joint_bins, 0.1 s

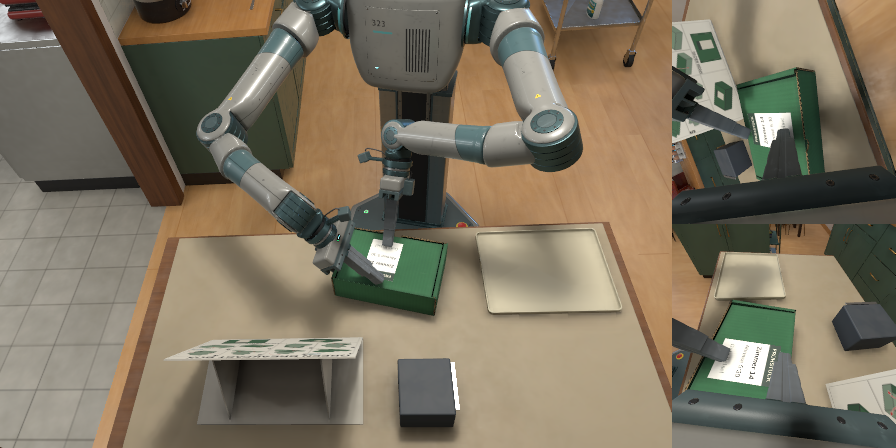R joints 71 23 -77 83 -84 60 -39, 666 54 103, -1 65 -76, 100 0 0, 0. L joints 92 21 -112 130 -136 87 26, 553 54 99, 58 0 -81, -81 1 -58, 0. Torso joints 750. Base. Camera 1316 251 1138, -58 -25 -77, -28 96 -10

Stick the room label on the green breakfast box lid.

129 132 134 136 126 134 134 80 135 134 130 132 135 126 124 80 128 128 128 128
